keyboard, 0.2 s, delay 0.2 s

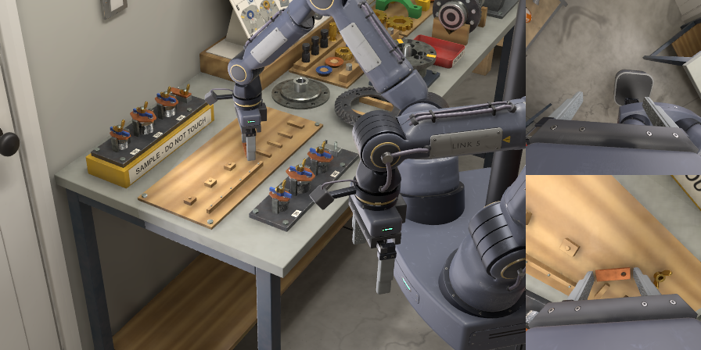R -53 1190 1806, 0 100 0, -17 0 99, 72. L 156 901 1040, 0 100 0, -21 0 98, 110. Base. Camera 1210, -1 58 82, 100 1 0

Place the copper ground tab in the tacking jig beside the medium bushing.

R> a1 x40
